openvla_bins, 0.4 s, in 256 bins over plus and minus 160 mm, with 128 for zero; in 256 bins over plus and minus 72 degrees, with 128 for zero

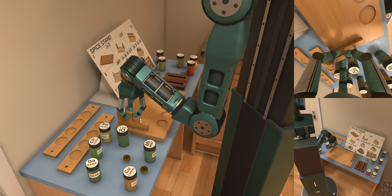R -60 56 955, -3 81 59, 17 59 -79, 18, tips 0 -17 153, 13 8 152, -17 10 153. Base. Camera 680, -3 -82 -57

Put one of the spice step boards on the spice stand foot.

128 111 116 128 128 128 55 128 126 128 131 129 129 127 129 129 128 128 128
